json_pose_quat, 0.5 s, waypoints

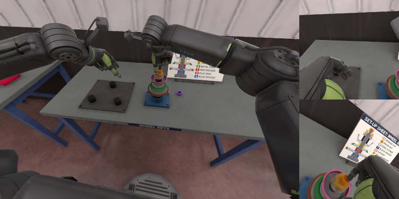R 562 51 1046, 3 0 -100, 97 -23 3, 20, tips 15 23 124, 15 71 125, 6 44 74, -10 40 66, -21 39 59. L 478 223 1077, 26 -42 -87, -86 -52 0, 52, tips 15 -13 124, 23 -80 126, 6 -80 126, -10 -40 66, -21 -39 59. Base. Camera 98 16 1343, 66 11 -74, 17 -99 0
{"right": {"position": [0.562, 0.051, 1.046], "rotation": [0.011, 0.785, 0.619, 0.013], "gripper": 0.020, "thumb": [0.015, 0.023, 0.124], "index": [0.015, 0.071, 0.125], "middle": [0.006, 0.044, 0.074], "ring": [-0.010, 0.040, 0.066], "little": [-0.021, 0.039, 0.059]}, "left": {"position": [0.478, 0.223, 1.077], "rotation": [0.126, 0.842, -0.475, 0.223], "gripper": 0.052, "thumb": [0.015, -0.013, 0.124], "index": [0.023, -0.080, 0.126], "middle": [0.006, -0.080, 0.126], "ring": [-0.010, -0.040, 0.066], "little": [-0.021, -0.039, 0.059]}, "base": [0.000, 0.000, 0.000]}

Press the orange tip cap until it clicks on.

{"right": {"position": [0.578, 0.049, 1.058], "rotation": [0.002, 0.786, 0.618, -0.003], "index": [0.015, 0.071, 0.126], "middle": [0.006, 0.044, 0.075], "ring": [-0.010, 0.041, 0.065]}, "left": {"position": [0.479, 0.223, 1.077], "gripper": 0.053, "ring": [-0.010, -0.040, 0.065]}, "base": [0.000, 0.000, -0.001]}
